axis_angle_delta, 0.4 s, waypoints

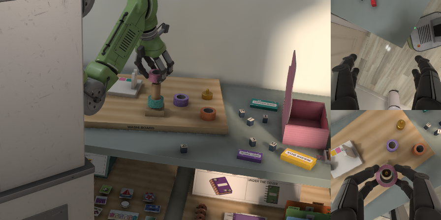R 206 -563 984, 11 -32 -94, -95 -32 0, 30, tips 19 -21 147, 18 25 146, -18 26 146, -18 -22 146. L 527 -25 986, 5 -12 -99, -93 35 -9, 126, tips 18 74 147, 18 -74 147, -18 -74 147, -18 74 147. Base. Camera -1071 347 1707, 70 -53 -48, -57 -82 6

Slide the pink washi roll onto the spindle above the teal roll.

right position: 0.0 -0.1 -1.8; rotation: -0.26 -0.03 0.97 0.6; gripper: 1.6; thumb: -0.1 1.2 -0.4; index: 0.0 -1.6 -0.5; middle: 0.0 -1.5 -0.4; ring: 0.0 1.4 -0.4
left position: 0.1 -0.1 0.0; rotation: -0.59 -0.81 -0.07 0.1
base: 0.0 0.0 0.0
